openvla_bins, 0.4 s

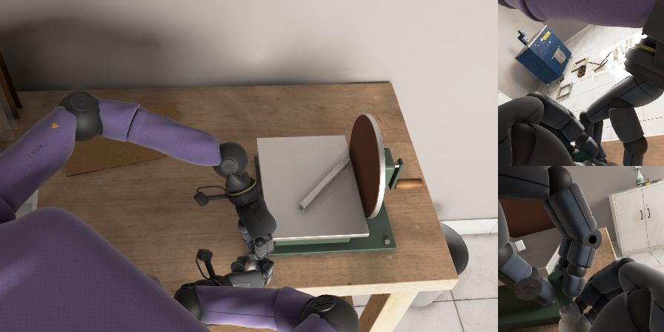R 10 205 1207, 11 -29 95, 99 16 -6, 15, tips 18 21 105, 26 52 107, 7 52 107. L 10 168 1166, -2 65 76, -64 -59 49, 2, tips 17 -30 105, 26 -48 106, 7 -48 106. Camera 1104, 5 -61 -79

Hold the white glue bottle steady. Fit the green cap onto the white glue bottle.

128 128 128 128 128 128 1 128 128 128 128 128 128 128 128 128 127 132 133 128 128 128 0 128 128 128 128 128 128 128 128 128
